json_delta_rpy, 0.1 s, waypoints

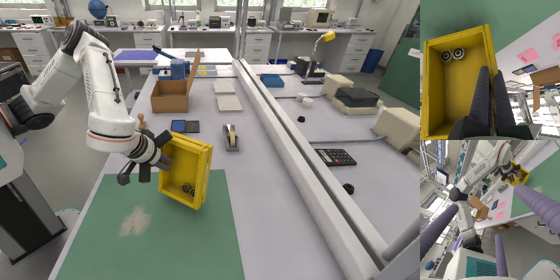R 400 -44 330, 25 97 -7, 96 -26 -12, 116. L 621 420 140, -12 56 -82, -98 -20 0, 12. Camera 1031 142 576, -52 62 -58, 76 65 2

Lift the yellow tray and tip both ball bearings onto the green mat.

{"right": {"position": {"x": -0.4, "y": 0.9, "z": -0.1}, "rotation": {"roll": 0.0, "pitch": -0.1, "yaw": 0.0}}, "left": {"position": {"x": -0.7, "y": -9.1, "z": -6.6}, "rotation": {"roll": 4.2, "pitch": 0.5, "yaw": -3.0}, "grip": 0.00}}
